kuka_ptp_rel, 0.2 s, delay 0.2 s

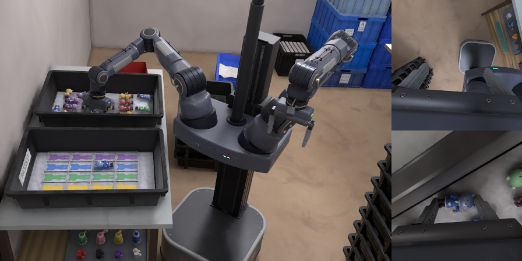R joints -62 -64 -95 103 -82 67 -25, 240 -570 28, 14 2 -99, 18 -98 0, 70. L joints -17 -13 -11 103 -22 91 6, 300 300 376, 0 0 -100, 0 -100 0, 110. Torso joints 518. Base. Camera 1458 532 1184, -73 -35 -59, -50 86 9

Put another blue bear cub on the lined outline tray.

R: PTP_REL {A1 1.38, A2 4.33, A3 5.05, A4 -0.30, A5 5.59, A6 3.49, A7 -1.93}
R: GRIP(62.4)
